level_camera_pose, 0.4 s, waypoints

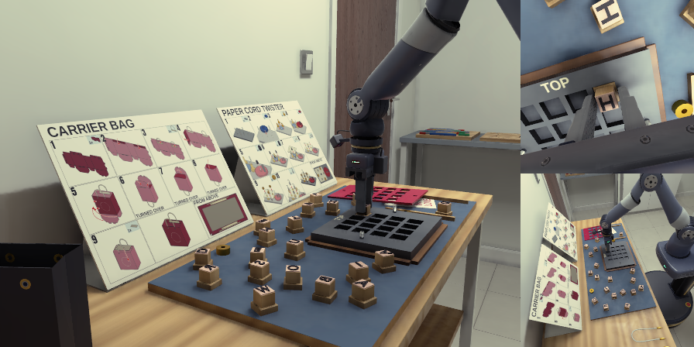R 229 279 985, 0 100 1, 55 -1 83, 30. Base. Camera 337, 0 20 98, 100 1 0
R557570496500600501555499583030 B500500500

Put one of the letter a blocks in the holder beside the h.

R557567496500600501555499583037
